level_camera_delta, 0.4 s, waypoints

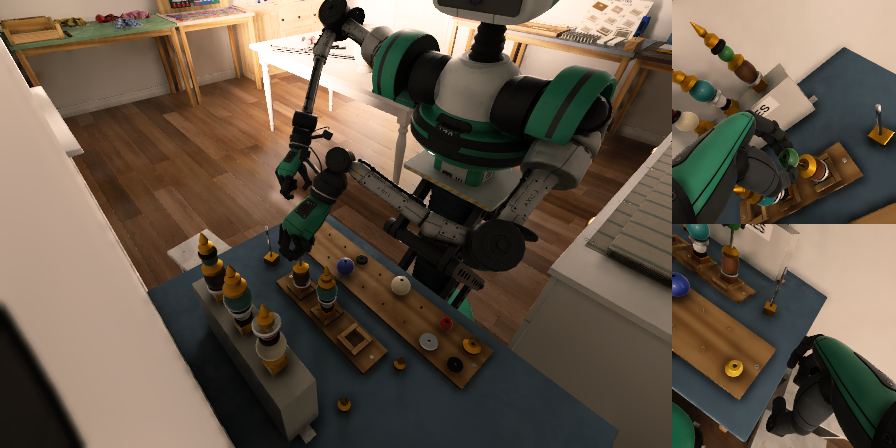R -110 626 855, 17 98 -13, -63 1 -78, 26, tips 16 18 106, 16 76 108, 7 43 74, -10 40 66, -21 39 60. L -77 548 544, 0 100 1, 76 -1 65, 22, tips 16 -29 124, 24 -67 125, 6 -66 124, -10 -43 56, -22 -42 51. Base. Camera 702, 0 66 76, 100 -1 0

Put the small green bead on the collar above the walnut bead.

R500500500t500500500i500500500m500500500r500500500l500500500 L500505500500501500485t501488497i499508498m500503499r499500500l501501501 B500500500
